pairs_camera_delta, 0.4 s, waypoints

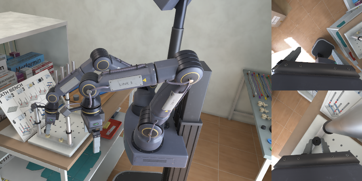R -494 219 1225, -30 87 38, -35 -47 81, 29. L -164 178 811, -8 88 47, -44 -46 77, 110. Base. Camera 1618, 8 -88 -47

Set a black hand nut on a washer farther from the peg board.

R: position x=+0 y=+8 z=+4 grip=-29 | L: position x=+0 y=+0 z=+0 rotation rx=-0.1 ry=+0.0 rz=+0.0 | base forward=+0 left=+0 turn_left=+0.0
